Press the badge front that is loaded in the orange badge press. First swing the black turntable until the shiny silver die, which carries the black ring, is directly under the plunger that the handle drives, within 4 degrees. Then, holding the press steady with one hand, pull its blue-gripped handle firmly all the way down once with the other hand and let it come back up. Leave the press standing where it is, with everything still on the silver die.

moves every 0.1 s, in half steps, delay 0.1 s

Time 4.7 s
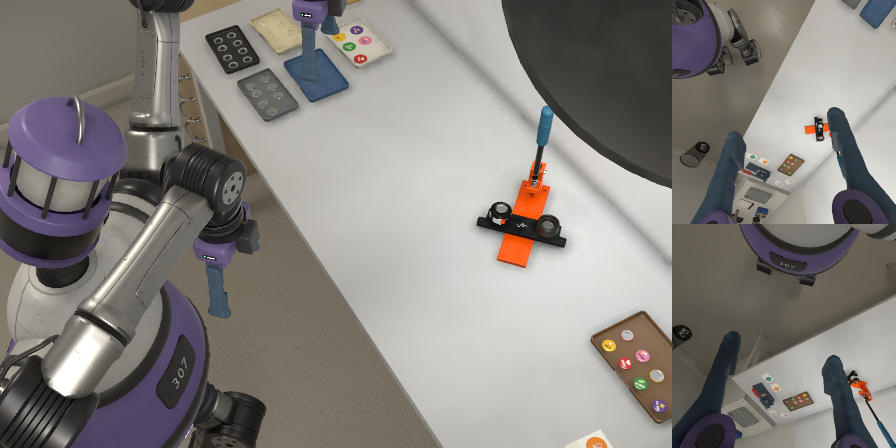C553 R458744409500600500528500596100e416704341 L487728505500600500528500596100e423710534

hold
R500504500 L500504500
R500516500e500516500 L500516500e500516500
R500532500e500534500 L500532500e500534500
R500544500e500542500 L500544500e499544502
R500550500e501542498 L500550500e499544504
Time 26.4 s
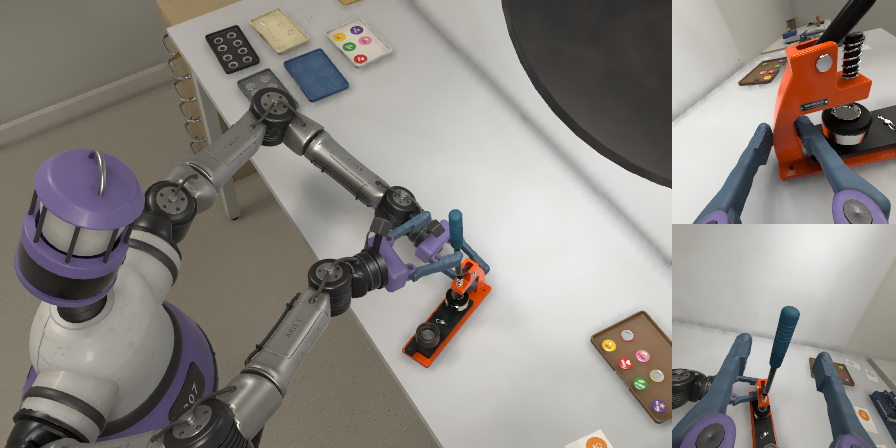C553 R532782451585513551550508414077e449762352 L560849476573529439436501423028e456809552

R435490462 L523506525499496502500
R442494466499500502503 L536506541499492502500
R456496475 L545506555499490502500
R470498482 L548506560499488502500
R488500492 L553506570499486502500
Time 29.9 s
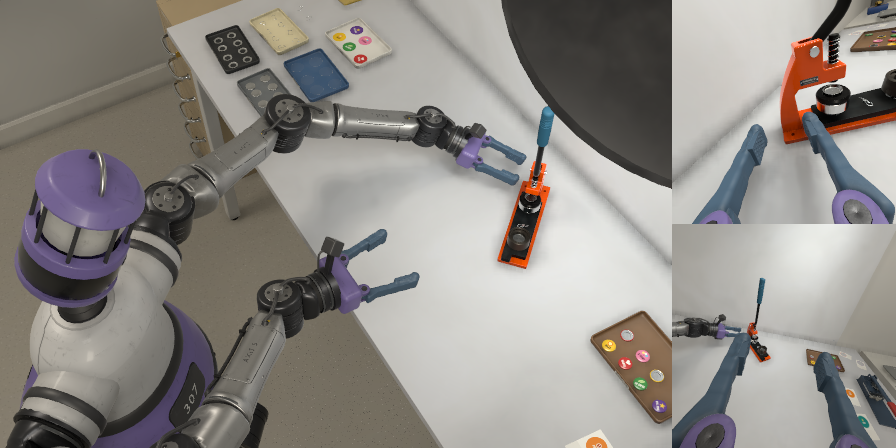C553 R517780442585513551550507414080e443755340 L585846546589529465464500407063e460807550

L443442522500502500512
L446438522
L455442519499502502506
L467454514
L479468509
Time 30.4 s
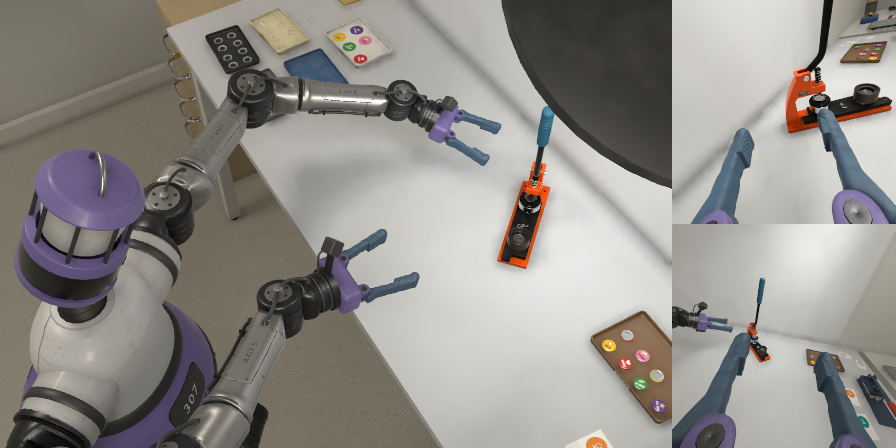C553 R517780442585513551550507414080e443755340 L571831551589530465463500407080e444801559

L490484505
hold
hold
hold
hold
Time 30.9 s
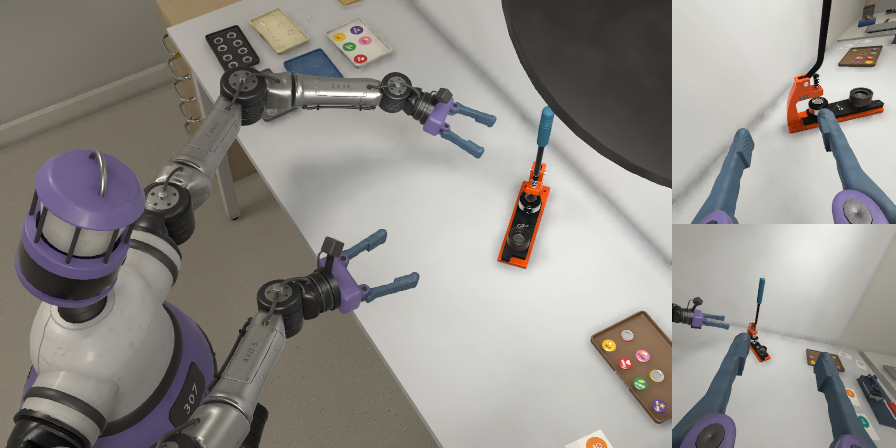C553 R517780442585513551550507414080e443755340 L570829552589530465463500407080e442800560

hold
hold
hold
hold
hold
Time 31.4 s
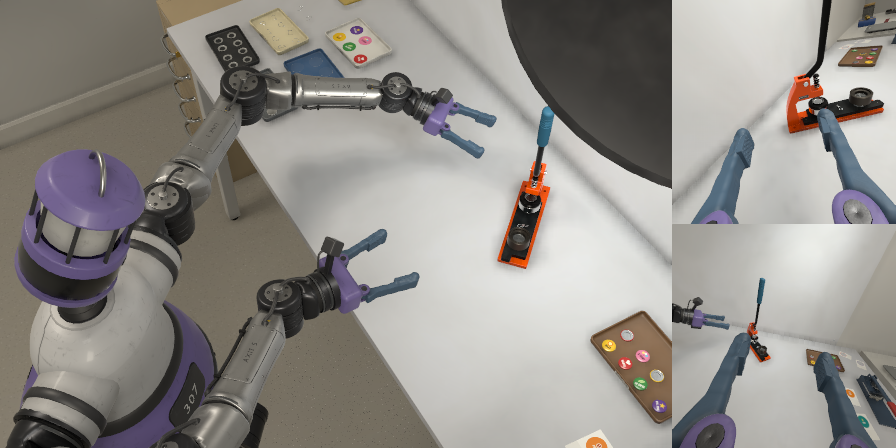C553 R517780442585513551550507414080e443755340 L570829552589530465463500407080e443800560

done
